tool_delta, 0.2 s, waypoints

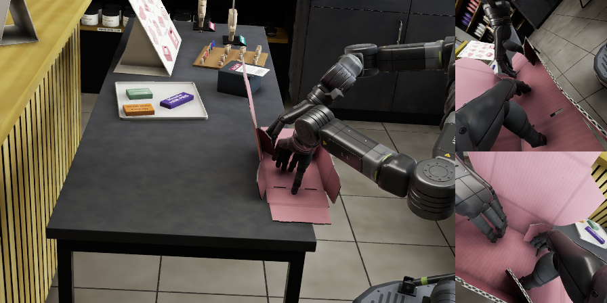R 225 795 1696, -4 98 -22, -100 -4 -2, 82, tips 16 -1 125, 21 96 126, 4 96 125, -12 97 122, -28 97 106. L 218 800 1543, -16 99 2, 5 3 -100, 96, tips 13 13 121, 21 -102 125, 4 -106 125, -12 -107 121, -28 -103 103. Base. Camera 1614, 3 43 90, 100 -7 0

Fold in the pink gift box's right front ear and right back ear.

R476502494500511499499t499501500i500499500m500500500r500500500l500500500 L506502519498502501491t505495501i503511502m500500501r500500500l500498498 B500500500
